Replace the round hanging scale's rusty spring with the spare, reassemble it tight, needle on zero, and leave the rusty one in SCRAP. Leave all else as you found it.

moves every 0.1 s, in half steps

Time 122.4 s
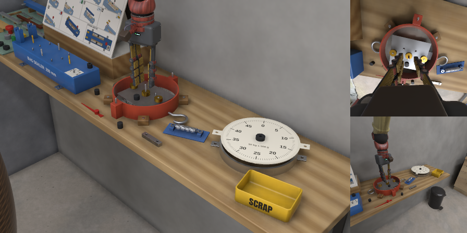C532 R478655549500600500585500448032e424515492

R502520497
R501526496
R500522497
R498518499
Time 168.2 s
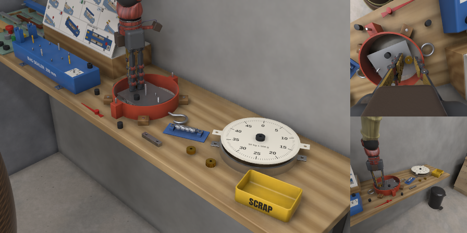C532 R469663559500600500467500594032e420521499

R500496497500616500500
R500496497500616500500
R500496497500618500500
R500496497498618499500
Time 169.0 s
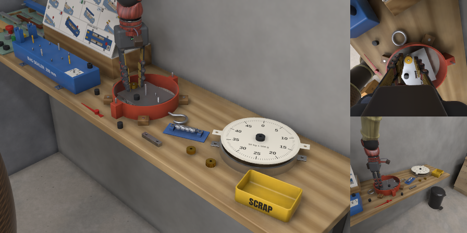C532 R468663559500600500597500525032e421521499

R500496497501616498500
R500496497500618500500
R501496498500618500500
R501496498498616499500
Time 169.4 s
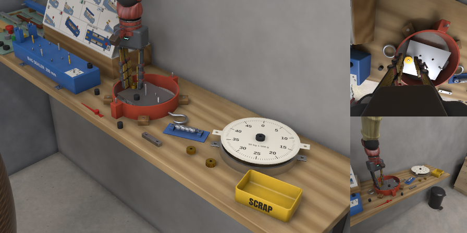C532 R469663559500600500584500446032e421521499

R500498497498616499500
R498498499500616500500
R500496497500616500500
R500496497500616500500
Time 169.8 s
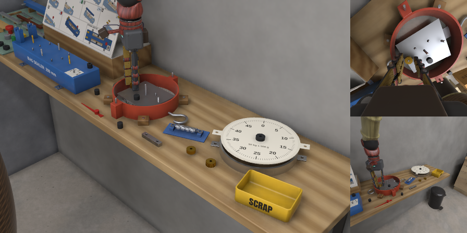C532 R469663559500600500517500401032e421521499

R500496497500618500500
R500496497500618500500
R500496497500616497500
R500496497500616497500
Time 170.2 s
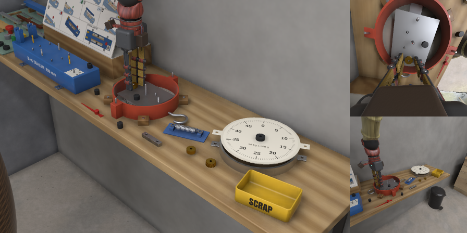C532 R469663559500600500439500421032e421521499

R500498497500616500500
R500498497500616500500
R500496497500616500486
R498496499501618498500
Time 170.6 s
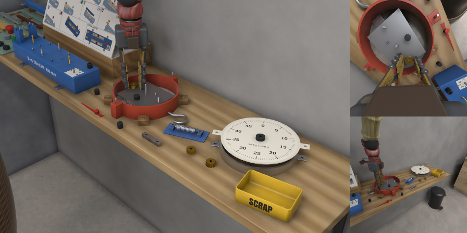C532 R469663559500600500400500491032e421521499

R500496497501610498500
R500498497500570500500
R501496498500528500500
hold
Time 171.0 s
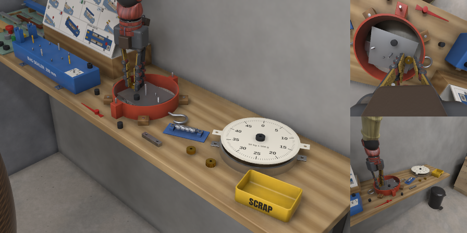C532 R468663559500600500409500542023e421521499

hold
hold
hold
R501496498500454500500
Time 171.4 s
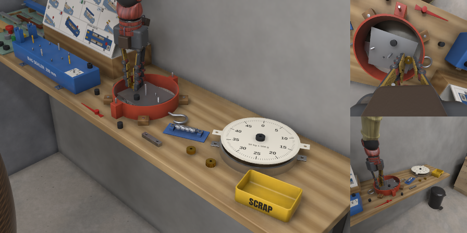C532 R468663559500600500409500541022e421521499

R502496497500408500500
R501496498500384500500
R501496498502382501500
R501496498502382501500
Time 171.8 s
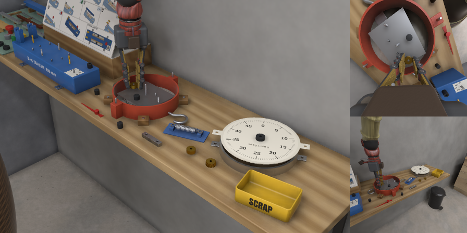C532 R468663559500600500407500463022e420521499

R501496498502382501500
R501496498502382501500
R501496498502382501500
R501496498502382501500
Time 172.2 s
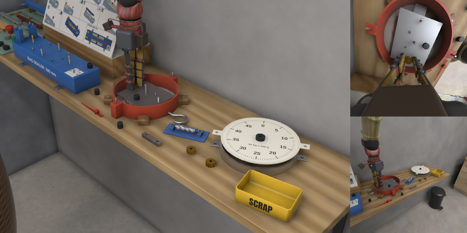C532 R468663559500600500465500406022e421521499

R501496498500382500500
R501496498500384500500
R498496499502384501500
R498496499502384501500
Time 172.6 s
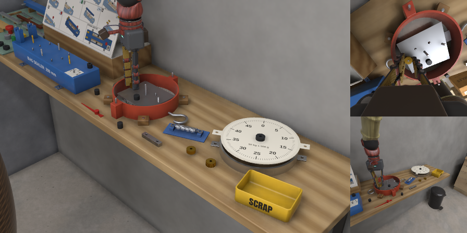C532 R469663559500600500545500411022e420521499

R500496497502382501500
R500496497502382501500
R500496497500384500500
R500496497500384500500
